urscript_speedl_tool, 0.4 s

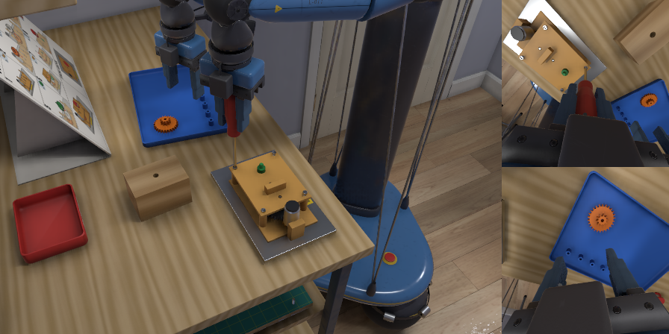R -139 614 841, 0 100 0, -84 0 55, 60. L -29 543 647, 0 100 0, -88 0 47, 27. Base. Camera 723, 0 72 70, 100 0 0

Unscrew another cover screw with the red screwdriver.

speedl(in_tool([0.000, 0.000, 0.000, 0.00, 0.00, 0.00]), a=5) # right
rq_move(92) # right
speedl(in_tool([-0.001, 0.000, 0.000, -0.01, 0.00, -2.13]), a=5) # left
rq_move(254) # left
set_base([0.000, 0.000, 0.000])
